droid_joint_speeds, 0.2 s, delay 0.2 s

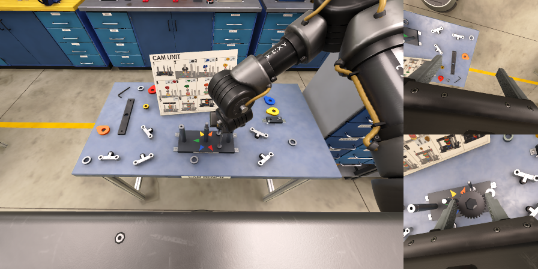R joints 106 2 -121 124 -72 -29 31, 489 -82 1035, 52 0 -86, 1 -100 1, 57. L joints -5 147 4 95 -78 56 107, 379 518 1388, 0 0 -100, 0 100 0, 110. Torso joints 843. Base. Head 0 57. Camera 120 0 1525, 54 0 -84, 0 -100 0

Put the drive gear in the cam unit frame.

[-0.05, -0.19, -0.01, -0.30, 0.00, 0.12, 0.02, 0.57, 0.00, 0.00, 0.01, 0.01, 0.00, 0.00, 0.02, 0.00, 0.001, 0.000, 0.000, 0.00, 0.00, 0.00]
